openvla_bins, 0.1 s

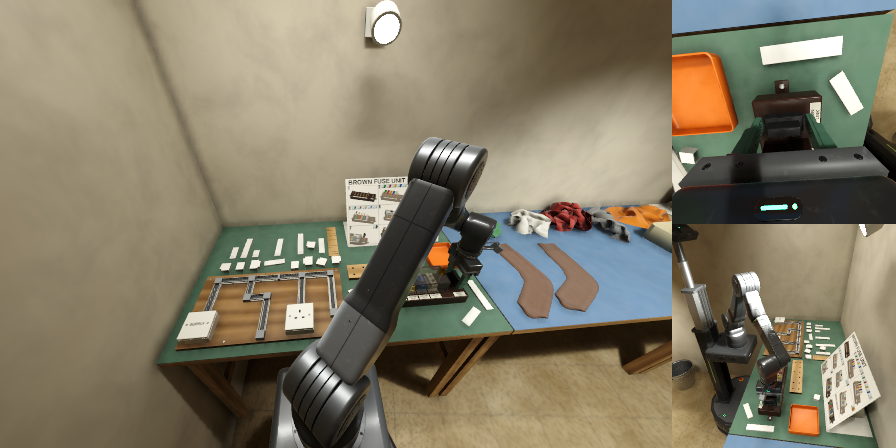R 421 189 798, 0 79 61, 9 61 -79, 63. Base. Camera 704, 0 -79 -61

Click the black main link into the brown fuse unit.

128 125 126 128 128 128 157 128 128 128
